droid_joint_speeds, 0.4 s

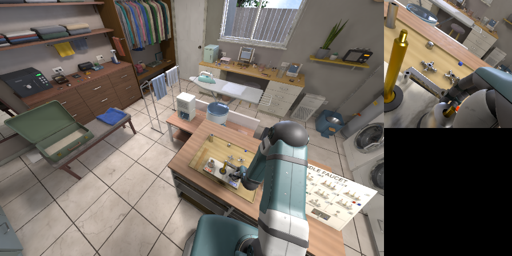R joints -1 54 132 -46 18, 481 29 85, 6 19 -98, 97 -24 2, 37, tips 15 18 125, 24 70 126, 6 71 125. Torso joints 847. Base. Camera 16 199 941, 66 22 -71, 32 -95 0

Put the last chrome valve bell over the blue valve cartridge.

[0.01, -0.01, 0.00, 0.00, -0.01, 0.76, 0.000, 0.000, 0.000, 0.000, 0.000, 0.000, 0.000, 0.000, 0.000, 0.000, 0.000, 0.000, 0.000]
